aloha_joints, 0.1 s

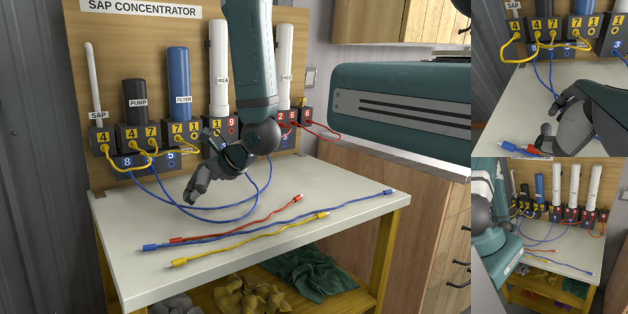R joints -29 64 124 -54 63, 459 259 90, 8 65 -75, 94 -30 -17, 8, tips 18 31 106, 18 63 108, 7 43 74. Torso joints 877. Camera -136 478 404, 82 -48 -32, -51 -86 1
[-0.498, 1.125, 2.158, -0.934, 1.106, 0.08, 0.018, 0.031, 0.106, 0.018, 0.063, 0.108, 0.007, 0.043, 0.074, 0.877]

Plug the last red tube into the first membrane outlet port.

[-0.498, 1.231, 2.122, -1.044, 0.967, 0.08, 0.018, 0.030, 0.106, 0.018, 0.064, 0.108, 0.007, 0.043, 0.074, 0.877]
